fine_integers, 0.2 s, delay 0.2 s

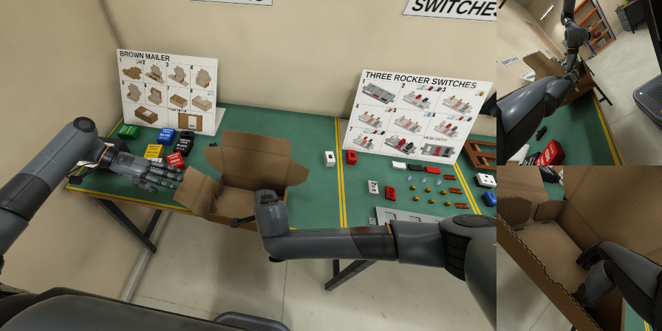R 459 30 839, 1 -3 -100, 98 18 0, 68, tips 17 4 124, 27 90 125, 6 89 124, -16 88 121. L 448 373 912, 1 -28 -96, -5 96 -28, 28, tips 58 -103 74, 33 -141 99, 6 -153 101, -22 -144 97. Base. Head 10 52. Camera 122 13 1513, 61 11 -79, 17 -98 0
45887,2983,83865,19890,23966,-335,6826,1683,448,12388,2749,8977,12459,560,8872,12440,-1629,8828,12125,44837,37330,91210,-808,31024,-4396,2777,5788,-10289,7394,3311,-14119,9875,560,-15314,10131,-2188,-14423,9691,0,0,0,1747,9067

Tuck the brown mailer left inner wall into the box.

45401,2517,82562,19947,24095,-951,5370,1602,566,12397,2650,7781,12461,560,8844,12546,-1613,8848,12125,44955,37326,91142,-813,31040,-4393,7687,5029,-1250,12228,2968,-11072,12181,560,-11838,12212,-1916,-11981,11583,-5,0,-7,1746,9065
